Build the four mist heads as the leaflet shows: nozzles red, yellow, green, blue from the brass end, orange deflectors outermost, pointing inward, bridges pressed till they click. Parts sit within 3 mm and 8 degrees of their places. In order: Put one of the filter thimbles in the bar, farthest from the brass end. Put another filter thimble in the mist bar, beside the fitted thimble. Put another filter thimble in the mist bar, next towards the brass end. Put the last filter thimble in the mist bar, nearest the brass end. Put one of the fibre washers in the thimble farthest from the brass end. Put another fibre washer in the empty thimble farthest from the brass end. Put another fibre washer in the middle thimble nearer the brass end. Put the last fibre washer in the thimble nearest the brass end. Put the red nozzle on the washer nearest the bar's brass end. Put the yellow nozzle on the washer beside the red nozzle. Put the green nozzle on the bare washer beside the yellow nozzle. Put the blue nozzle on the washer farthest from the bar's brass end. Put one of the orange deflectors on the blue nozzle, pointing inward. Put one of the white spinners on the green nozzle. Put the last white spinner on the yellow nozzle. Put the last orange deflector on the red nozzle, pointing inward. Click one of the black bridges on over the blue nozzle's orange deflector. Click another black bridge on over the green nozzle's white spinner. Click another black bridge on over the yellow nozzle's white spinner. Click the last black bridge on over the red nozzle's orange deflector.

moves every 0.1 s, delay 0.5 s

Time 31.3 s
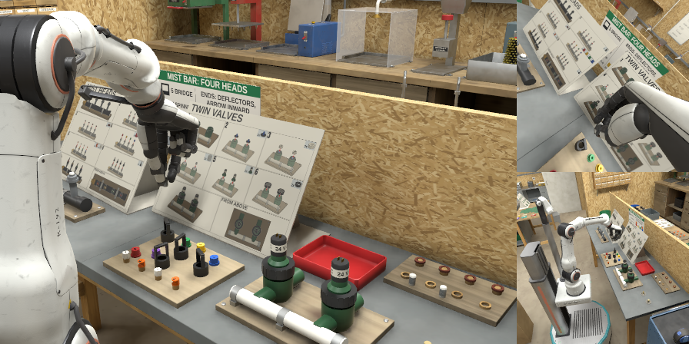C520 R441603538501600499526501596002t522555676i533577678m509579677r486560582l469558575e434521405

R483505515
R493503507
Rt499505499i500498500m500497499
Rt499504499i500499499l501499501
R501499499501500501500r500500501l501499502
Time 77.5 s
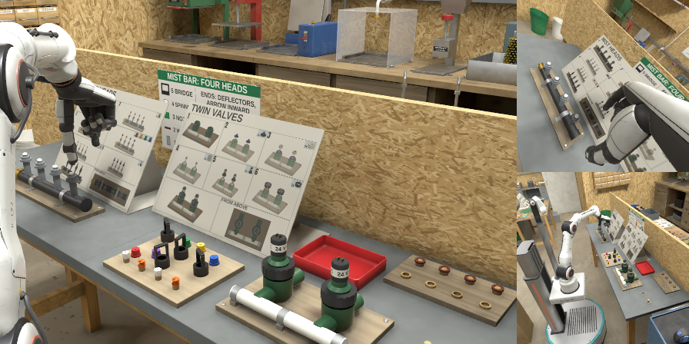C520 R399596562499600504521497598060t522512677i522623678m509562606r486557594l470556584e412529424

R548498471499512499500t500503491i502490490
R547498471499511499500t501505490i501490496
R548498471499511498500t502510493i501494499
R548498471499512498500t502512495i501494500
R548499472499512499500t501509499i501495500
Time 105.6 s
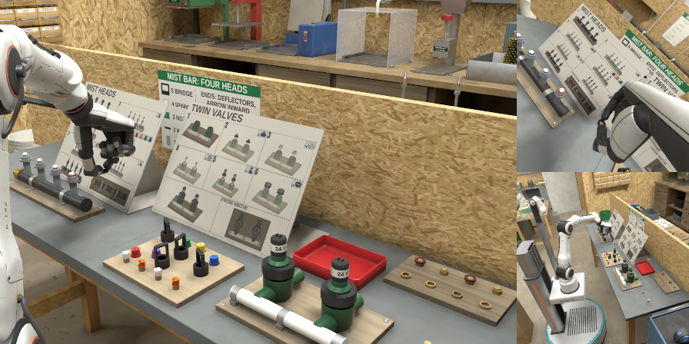C520 R404608555502600503532496595004t524548654i525584657m509562597r486558586l469557578e412527419

R460504535502495501500
R464507533501497501500
R472508526
R481508519502499501500
R489506510t501503499
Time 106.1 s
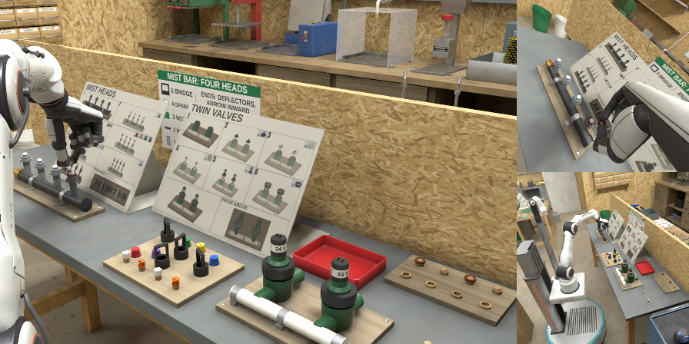C520 R380609574501600503514496599004t524548654i525584657m509562597r486558586l469557578e405539438

R495505505
hold
hold
hold
R500499499
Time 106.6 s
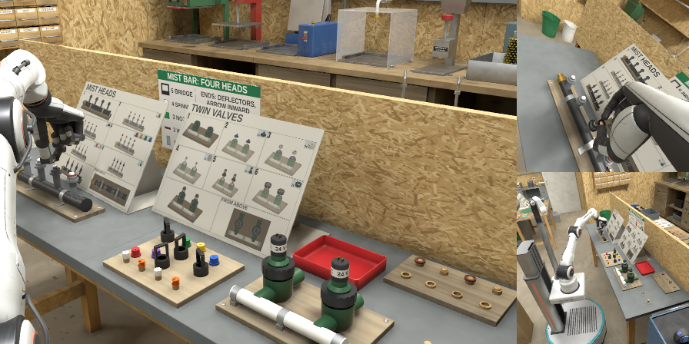C520 R367614587501600504510496599004t524548654i525584657m509562597r486558586l469557578e398555452

hold
hold
hold
hold
hold
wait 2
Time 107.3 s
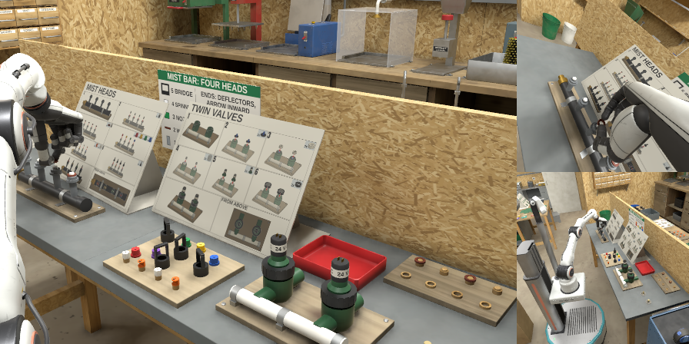C520 R366614588500600505510495599004t525548654i525584657m509562597r486558586l469557578e398555452

R501499499
hold
R501499498
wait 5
R501502499
R501506498
R501507498
R500505499
R500504499
R500504499
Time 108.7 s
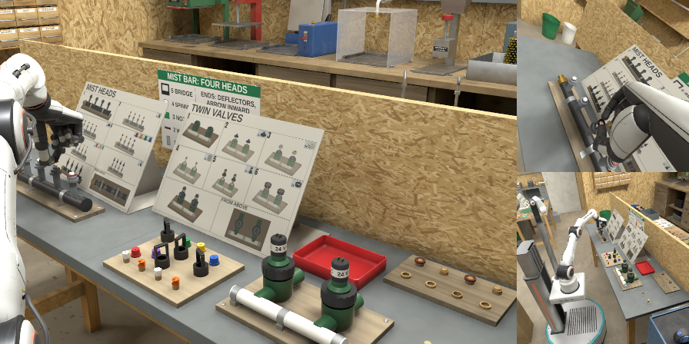C520 R367615587500600505510495599004t525548654i525584657m509562597r486558586l469557578e398555451

R500502499
hold
hold
hold
Rt500501500
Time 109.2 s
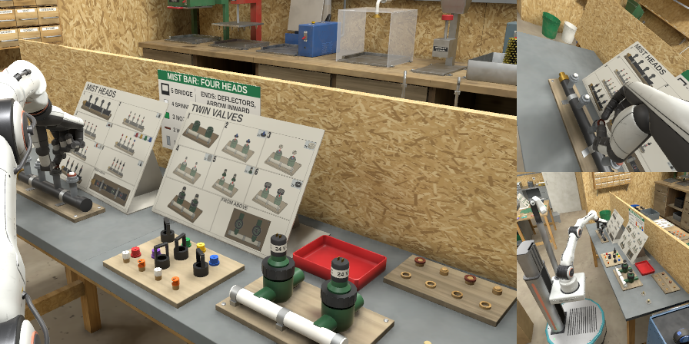C520 R367618587500600505510495599004t525548654i525584657m509562597r486558586l469557578e398554451

Rt500501500i500499500
Rt500499500i500501500
Rt500498500i500502500
Rt500497500i500503500
Ri499504500m500500503r500500503l500499502
Rm500499504r500498504l501498504
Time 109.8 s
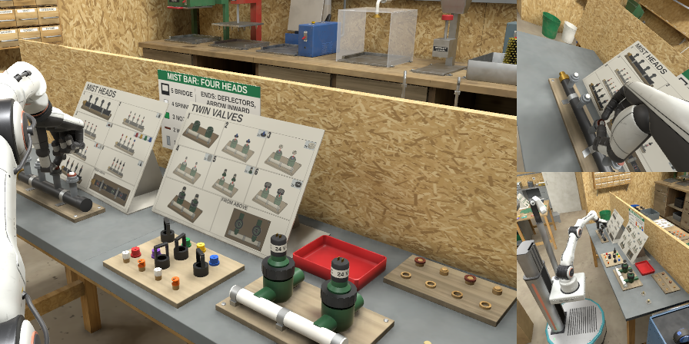C520 R367619587500600505510495599004t525548655i525584657m509562597r486558586l469557578e398554451

Rm500500506r500498504
Rm500500503r500500503l501499503
Rm499500503r500500503l500500502
Rm499501503l500500502
Rr500500502
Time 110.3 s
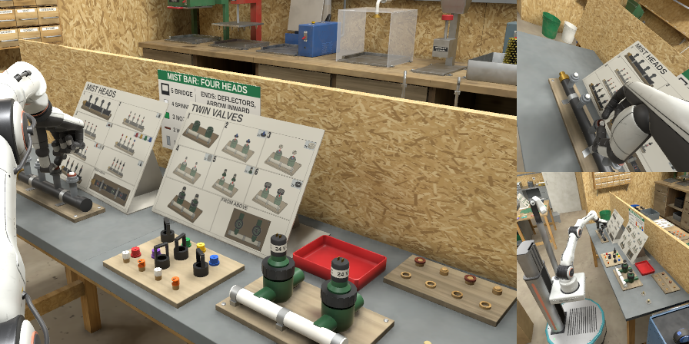C520 R367619587500600505510495599008t525545655i525588657m509561600r486557589l469556580e398554451

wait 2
R501490497
R504483494
R516481482500501500500
R528487470500502500500
R536489463500503500500i500499499
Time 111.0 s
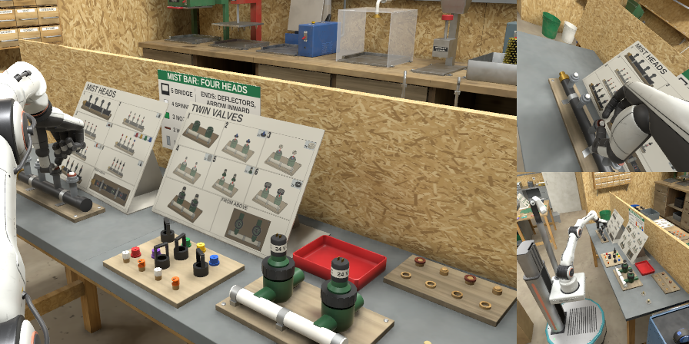C520 R367619587500600505510495599010t525545655i525590657m509562605r486557593l469555584e398554451

R539493461500504500500
R540496463499506500500
R540497463498508500500i500499500
R541498464498510499500
R543498465499511499500
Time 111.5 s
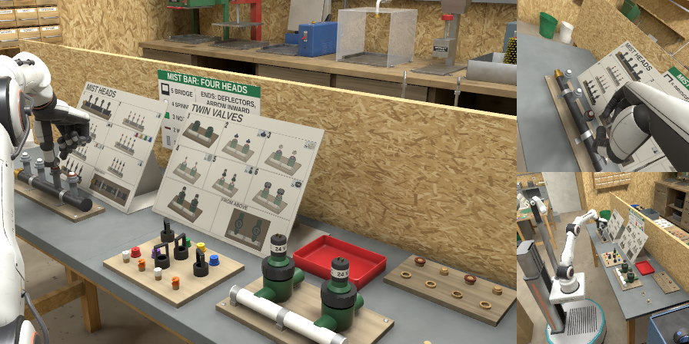C520 R377611576500600506513495599010t525545655i525590657m509562605r486557593l469555584e404540439

R543499467499511499500
R544499467498512499500
R544500468498512499500
R546500469499512499500
R546501469499512499500
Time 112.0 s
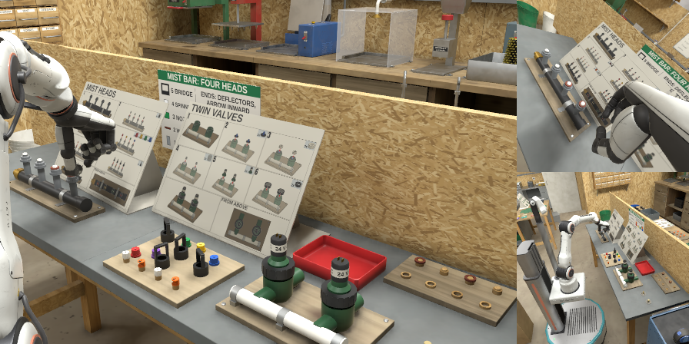C520 R399610556500600506528494596010t525545655i525589657m509562605r486557593l469555584e412527419

R546501470498512499500
R547501471498512499500
R548501472499512499500
R549501473499512499500
R548501474499512499500
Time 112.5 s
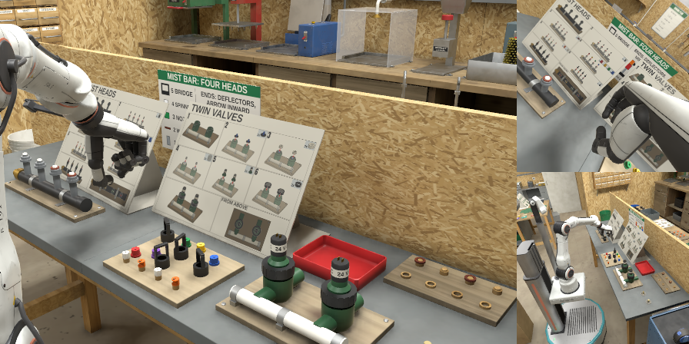C520 R423610539501600506549494587010t525545655i525589657m509562605r486557593l469555584e417521404

R548502475499512499500
R549502475499512499500
R550502476499512499500
R549502477499512499500
R550502478499512499500
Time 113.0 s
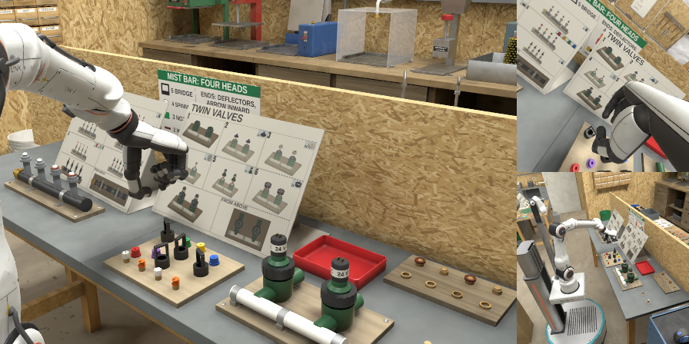C520 R448611523502600505567495575010t525545655i525589657m509562605r486557593l469555584e419519393

R551502478499512498500
R552503479499512498500
R552503480500512499500
R551502481500512499500
R552503482499512498500
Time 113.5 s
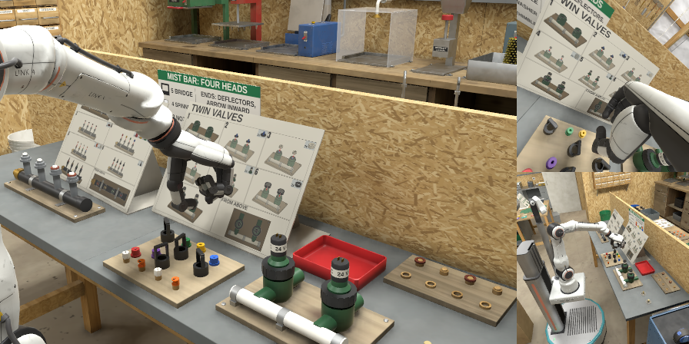C520 R475613510502600504581496558010t525545655i525589657m509562605r486557593l469555584e420519390

R553504482499512498500
R552504483500512499500
R553503484500513499500
R553504486500512498500
R554505486500512498500
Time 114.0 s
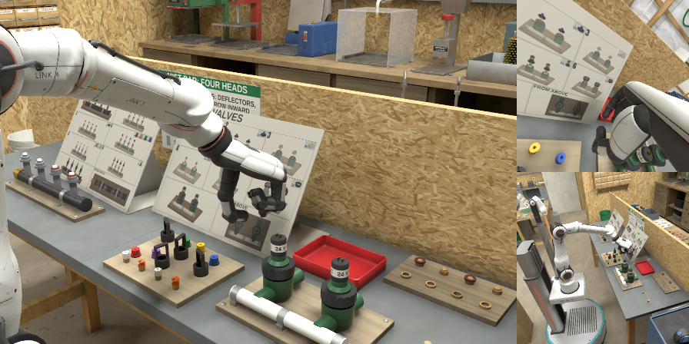C520 R502615499503600502592496539010t525545655i525589657m509562605r486557593l469555584e424520394

R553505486499512498500
R554504487499512498500
R555505489500512498500
R554506490500512499500
R554506490500512499500
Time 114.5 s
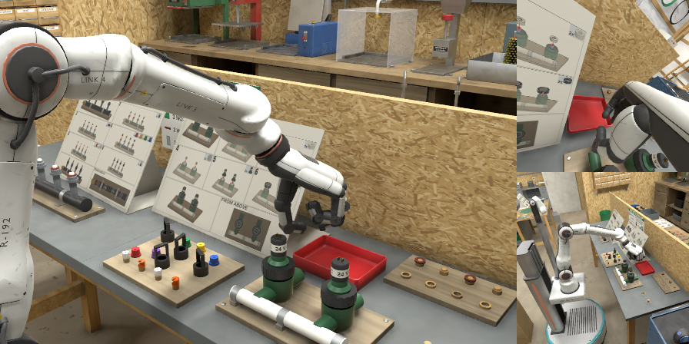C520 R530618490503600502598497518010t525545655i525589657m509562605r486557593l469555584e434522402

R553506491500511498500
R554507492500510498500
R554508494500508498500
R554510495500506498500
R552511497500505498500
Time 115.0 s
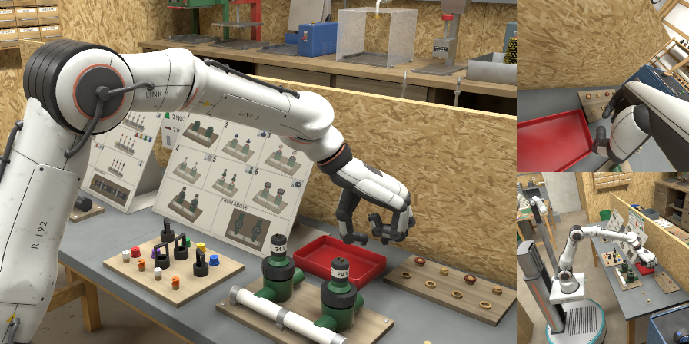C520 R559621483503600500600497496010t525545655i525589657m509562605r486557593l469555584e450530412

R547511498
R537511499500501498500
R525510500
R514507501
R507505501
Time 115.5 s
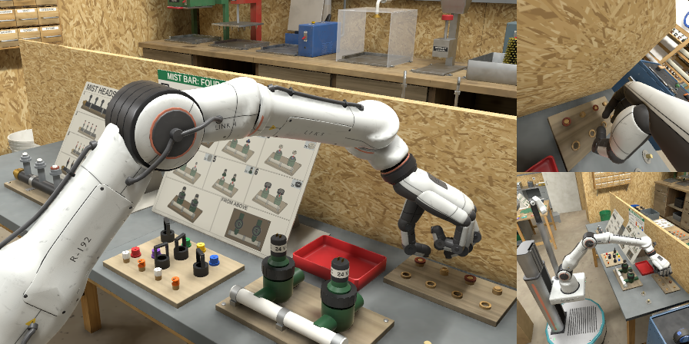C520 R588626480503600499598497482010t525545655i525589657m509562605r486557593l469555584e470546421

R502503501
hold
hold
hold
hold
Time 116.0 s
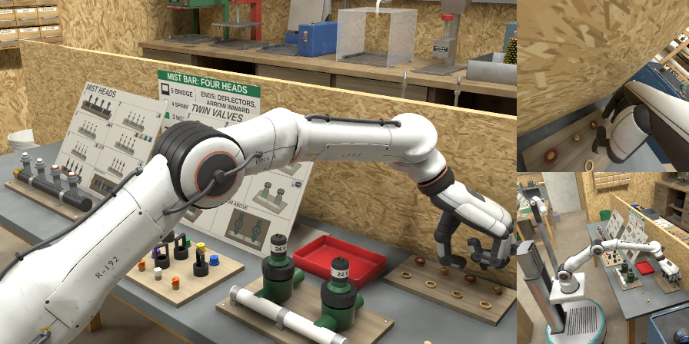C520 R601631479504600499598496481010t525545655i525589657m509562605r486557593l469555584e479557424

hold
hold
R499499500
hold
hold
R499499499
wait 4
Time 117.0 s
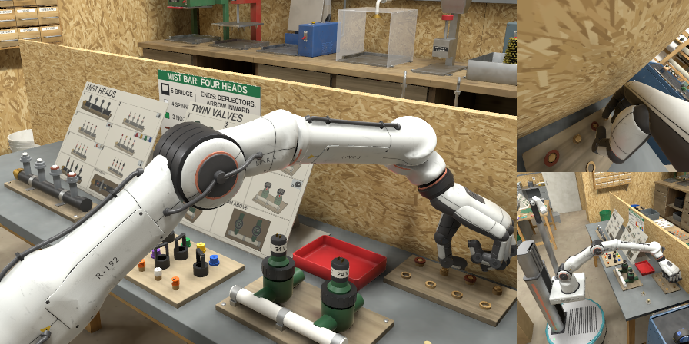C520 R601632480505600499598495481010t525545655i525589657m509562605r486557593l469555584e479557424

hold
R500504502
R500510504
R500512503
R499509501
R499506500
R499505499
hold
R500500499
hold
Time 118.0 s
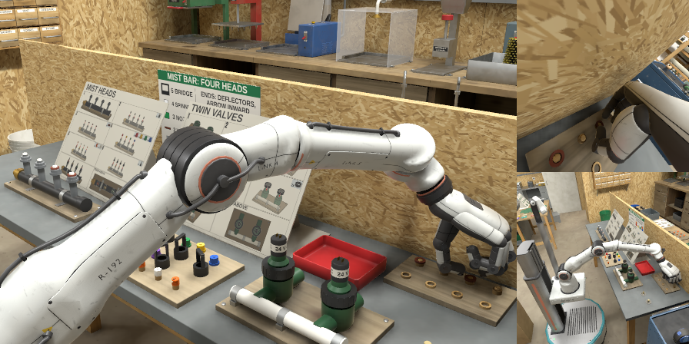C520 R601637481505600499598495481010t525545655i525589657m509562605r486557593l469555584e480559425

Rt500505500i501495500
hold
Ri501494500
Rt500498500i500499499
Rt500500499i500497498m500500498r500501499l501501499
Rm500500496r500501496l501501497
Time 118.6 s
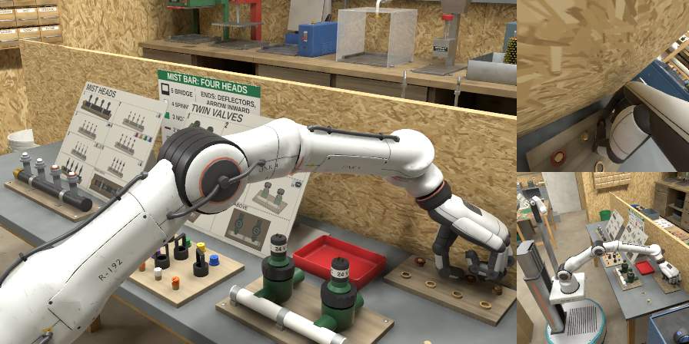C520 R601638481505600499598495481009t525545655i525589657m509562605r486557593l469555584e480560425

Rm500500495r500500496l501501496
Rm500500495r500500496
Rm500500496r500501497l500501497
Rr499501497
hold
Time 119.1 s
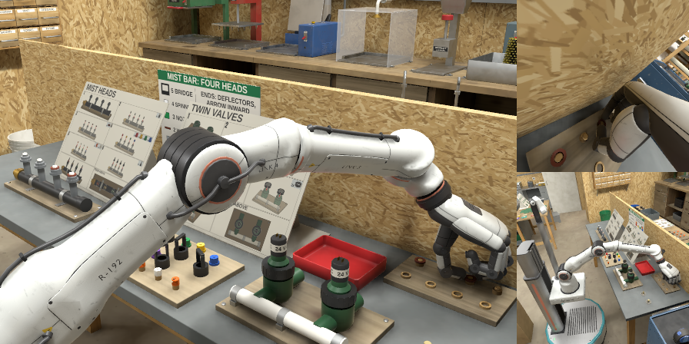C520 R601638481505600499598495481005t525548654i526585656m509562604r486557593l470556584e480560425

R499496499
R499492499
R493485499
R482480499m500500499r500501499l501500499
R468478499500499500500
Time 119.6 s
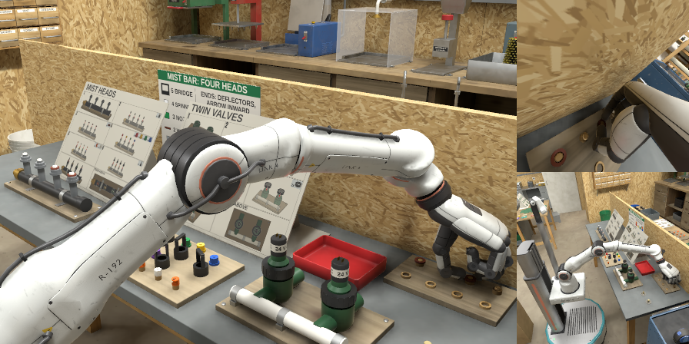C520 R601638481505600499598495481005t525548654i525584656m509562598r486558587l470557579e480560425

R456481500500498500500
R449484501500496500500
R447487502500495501500
R446489504499494501500i500498500
R446490505499492501500
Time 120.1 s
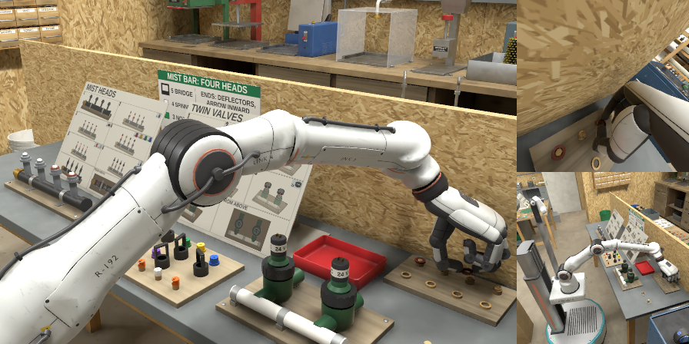C520 R596632481505600500598495481005t525548654i525584656m509562597r486558586l470557578e474551423

R446491506500490502500t500502499
R447491507500490502500
R446492508499490502500
R447493509499490502500i501497499
R447493510500490502500
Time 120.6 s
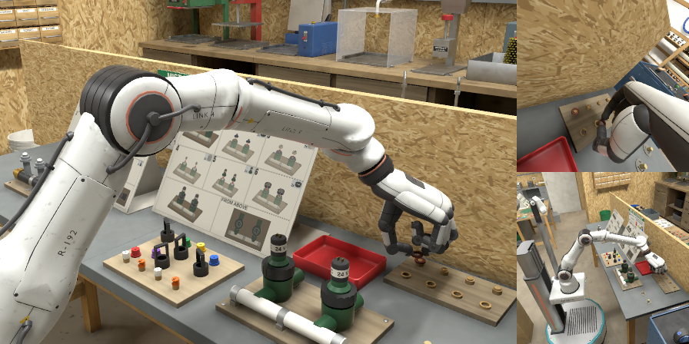C520 R568624483507600500599493490005t525548654i525584656m509562597r486558586l470557578e453533414

R447493511500490502500
R447493512500490501500
R447494513500489501500
R448494514500489502500
R449494515500490502500
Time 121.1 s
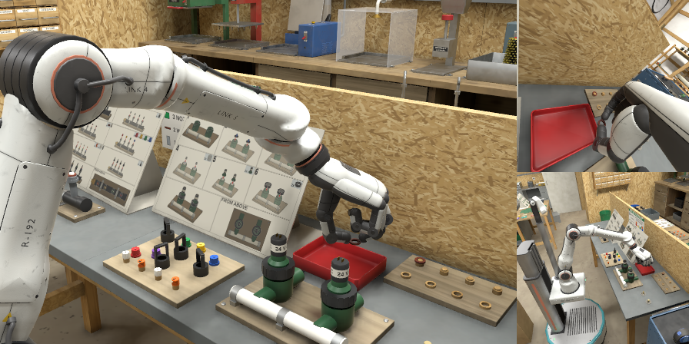C520 R540620488506600501599494509004t525548654i526584657m509562597r486558586l470557578e437524405

R448494516500490502500
R449495516500490502500
R449495517500489502500
R450495519500489502500
R449496520500490502500
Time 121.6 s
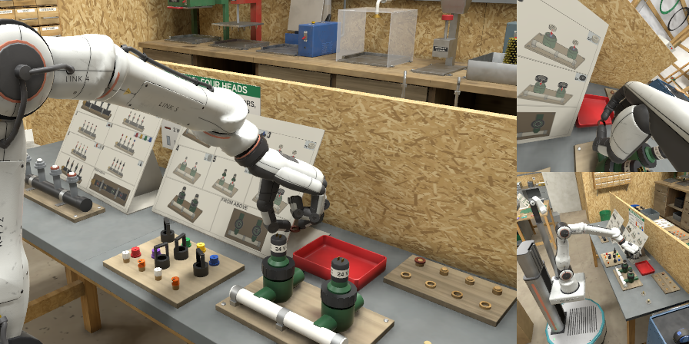C520 R511617496506600502596494528004t525548654i526584657m509562597r486558586l470557578e425520396

R450496520500490501500
R450495521500489501500
R451496522500489502500
R452496523500490502500
R452496524500490502500
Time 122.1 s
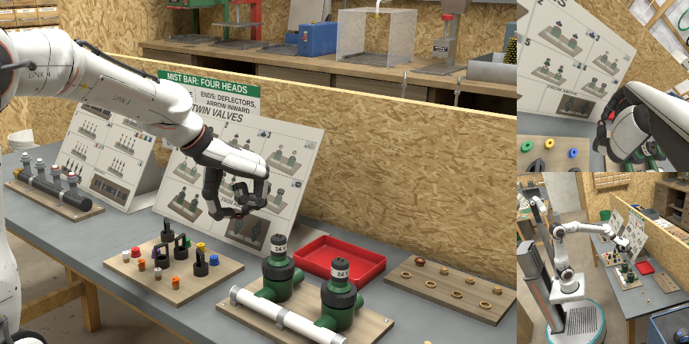C520 R484614506505600503589494546004t525548654i526584657m509562597r486558586l470557578e421519391

R452496524500489502500
R453497525500489501500
R453496527501490501500
R454496527501490502500
R454497527501489502500
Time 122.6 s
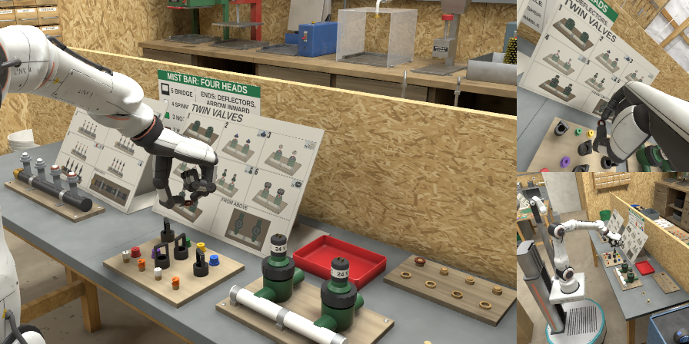C520 R457612518505600503579494561004t525547654i526584657m509562597r486558586l470557578e419520394

R455497528501489501500
R454497530501490501500
R456497530501490501500
R456498531501489501500
R457498532501490501500
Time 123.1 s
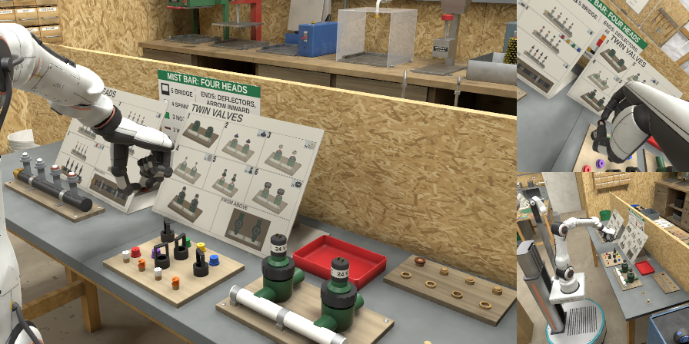C520 R432611533504600503565495575004t525548654i526584657m509562597r486558586l470557578e417521403

R458498533501491501500
R458498534501491501500
R459499535501492501500
R459499536501494501500
R462500535501496501500
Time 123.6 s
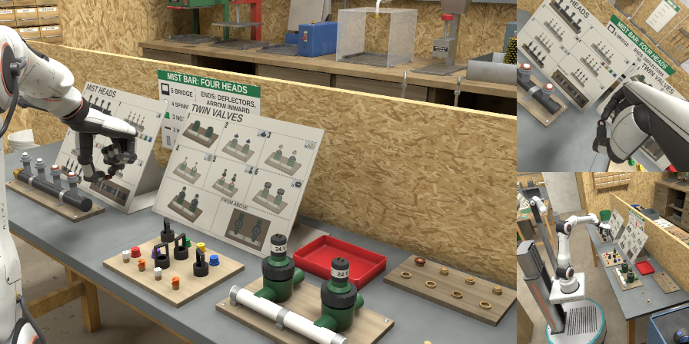C520 R408610550503600504550495587004t525547654i526584657m509562597r486558586l470557578e411526418

R466501534
R472502529502499501500
R480504521502499501500
R489503512
hold
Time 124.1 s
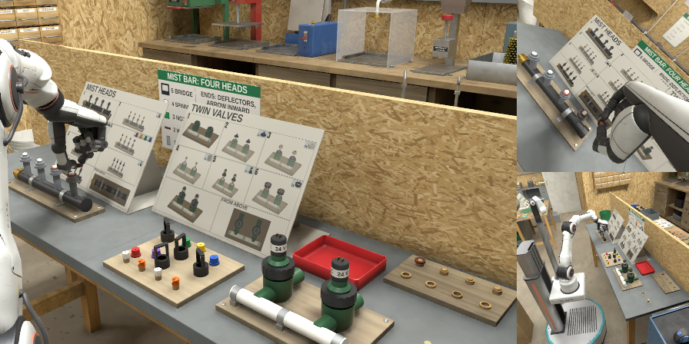C520 R385609569502600503538496593004t525547654i526584657m509562597r486558586l470557578e403538436

hold
hold
hold
hold
hold
